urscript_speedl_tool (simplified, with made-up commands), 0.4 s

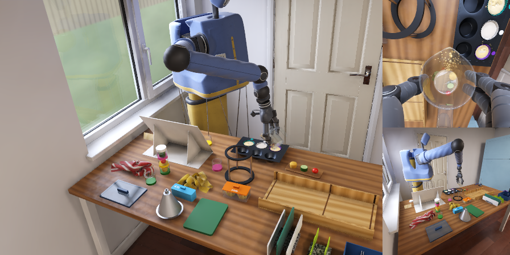R 338 916 1520, 20 98 -4, 47 -5 88, 70, tips 0 -47 176, 15 47 178, -15 45 178. Base. Camera 1132, -5 47 88, 99 10 0

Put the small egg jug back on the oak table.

speedl(in_tool([-0.035, -0.175, -0.002, 0.17, 0.28, 0.96]), a=5)
rq_move(161)
set_thumb([0.000, 0.000, 0.000])
set_index([0.000, 0.000, 0.000])
set_middle([0.000, 0.000, 0.000])
set_base([0.000, 0.000, 0.000])
